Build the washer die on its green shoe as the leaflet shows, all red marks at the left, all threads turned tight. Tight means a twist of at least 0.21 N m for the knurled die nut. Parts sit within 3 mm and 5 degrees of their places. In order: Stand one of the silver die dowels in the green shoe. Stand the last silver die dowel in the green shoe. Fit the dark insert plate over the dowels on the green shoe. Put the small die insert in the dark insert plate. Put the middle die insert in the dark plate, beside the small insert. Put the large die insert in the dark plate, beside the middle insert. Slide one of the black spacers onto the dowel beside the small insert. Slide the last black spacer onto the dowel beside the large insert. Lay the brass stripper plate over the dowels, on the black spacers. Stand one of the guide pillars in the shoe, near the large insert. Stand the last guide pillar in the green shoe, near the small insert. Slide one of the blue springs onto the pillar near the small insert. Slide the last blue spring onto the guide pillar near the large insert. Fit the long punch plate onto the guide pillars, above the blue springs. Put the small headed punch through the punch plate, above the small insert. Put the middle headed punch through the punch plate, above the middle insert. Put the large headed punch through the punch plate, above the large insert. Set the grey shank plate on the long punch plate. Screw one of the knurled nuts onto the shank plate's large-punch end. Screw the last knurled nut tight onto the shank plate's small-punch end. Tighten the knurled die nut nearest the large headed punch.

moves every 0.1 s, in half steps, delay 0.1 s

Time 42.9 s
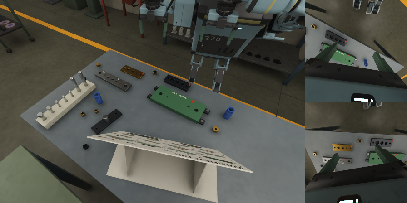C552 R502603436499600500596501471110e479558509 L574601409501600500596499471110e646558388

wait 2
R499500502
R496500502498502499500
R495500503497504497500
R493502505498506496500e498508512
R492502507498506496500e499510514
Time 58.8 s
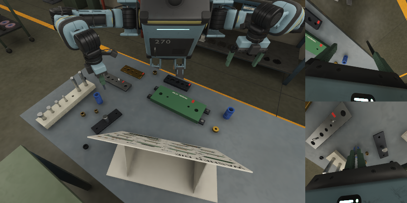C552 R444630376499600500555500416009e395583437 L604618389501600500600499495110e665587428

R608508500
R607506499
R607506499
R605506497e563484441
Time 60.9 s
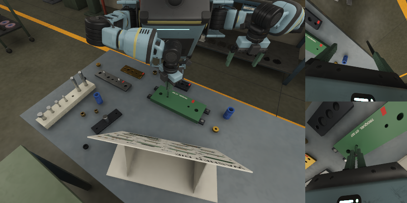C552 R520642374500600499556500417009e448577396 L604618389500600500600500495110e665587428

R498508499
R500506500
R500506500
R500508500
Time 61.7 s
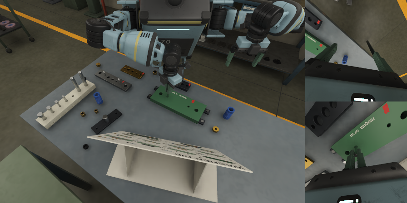C552 R520646374499600499556500417009e448579396 L604618389500600500600499495110e665587428

R500518500
hold
R500508500
hold
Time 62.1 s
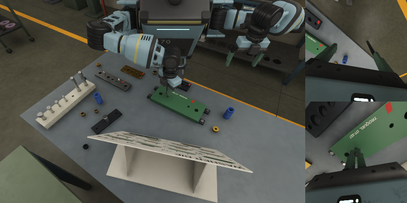C552 R520649374499600499556499417009e448581395 L604618389501600500600499495110e665587428

hold
R500508500500500500510
R500508500500500500507
hold
hold
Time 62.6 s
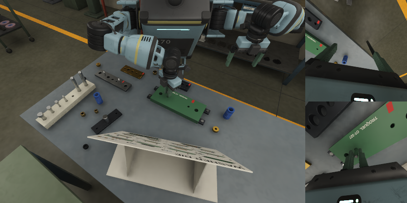C552 R520650374499600499556499417015e448581395 L604618389501600500600499495110e665587428

R500494500
R500488500
R496472499
R488454498e487474510
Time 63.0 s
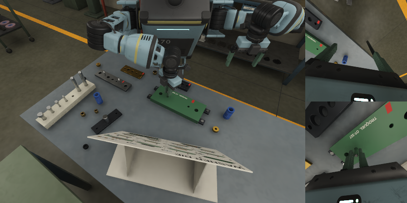C552 R520648374499600499556499417016e448581395 L604618389500600500600499495110e665587428

R464448497e468468518
R428458496500502500500e439480525
R404474494e417492533
R396488495501502498500e413502538
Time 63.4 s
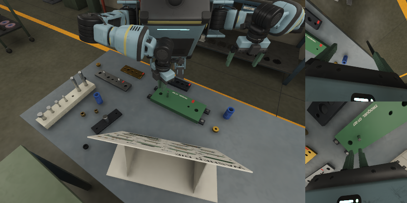C552 R509639373499600498555499416016e440576399 L604618389500600500600500495110e665587428

R396494495502504501500e415506542
R394496494e419508545
R397498494500502500500e424510549
R394500494e429512553
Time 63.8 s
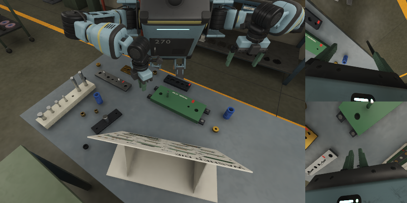C552 R485637372500600499553499415016e421577409 L604618389500600500600500495110e665587428

R394498494502502501503
R394496494502504501500
R394498494
R394500494500502500500
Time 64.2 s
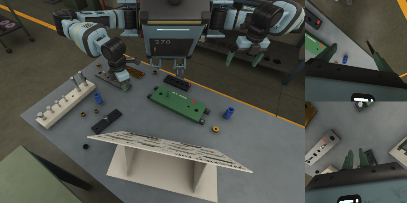C552 R462637372500600499551500414019e406580421 L604618389500600500600500495110e665587428

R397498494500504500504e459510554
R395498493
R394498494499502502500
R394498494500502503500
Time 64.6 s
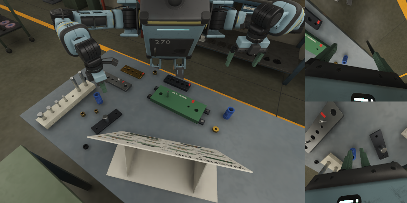C552 R438636371500600499550499413023e396584433 L604618389500600500600500495110e665587428

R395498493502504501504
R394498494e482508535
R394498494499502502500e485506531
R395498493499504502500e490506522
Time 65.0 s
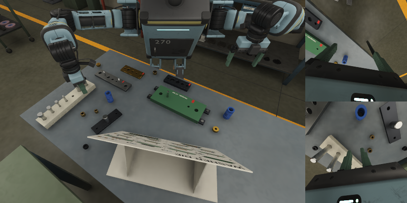C552 R415636370500600500548500412027e391587442 L604618389500600500600500495110e665587428

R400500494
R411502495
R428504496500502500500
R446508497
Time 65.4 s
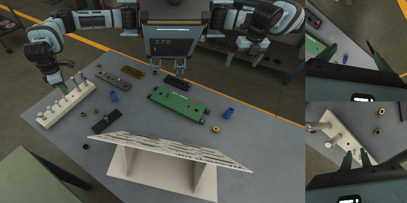C552 R394636369500600500547500412027e390589446 L604618389500600500600500495110e665587428

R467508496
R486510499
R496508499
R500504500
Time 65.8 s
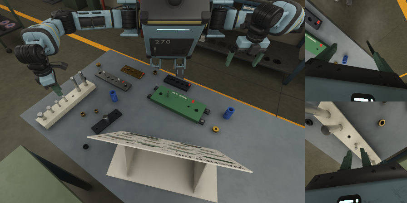C552 R388638369500600500546500411027e389590446 L604618389500600500600500495110e665587428

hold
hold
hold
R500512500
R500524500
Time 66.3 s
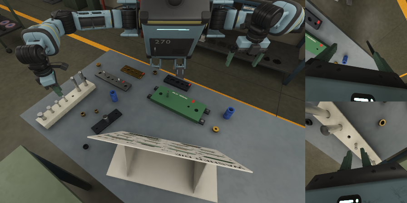C552 R388639369500600500546500411027e389590446 L604618389500600500600499495110e665587428

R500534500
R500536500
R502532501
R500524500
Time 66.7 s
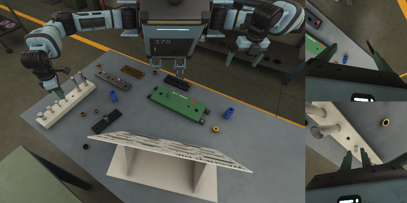C552 R388645369500600500546500411027e389592446 L604618389501600500600499495110e665587428

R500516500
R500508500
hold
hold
